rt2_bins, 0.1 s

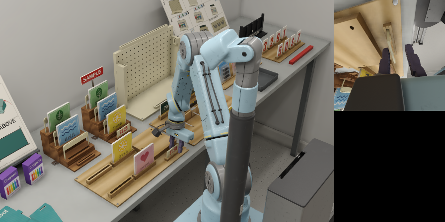R 436 -217 899, 0 15 -99, -100 -1 0, 30. Base. Camera -451 921 2017, 52 -65 -55, -78 -63 1

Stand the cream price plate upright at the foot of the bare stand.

0 128 128 128 128 128 128 147 128 128 128
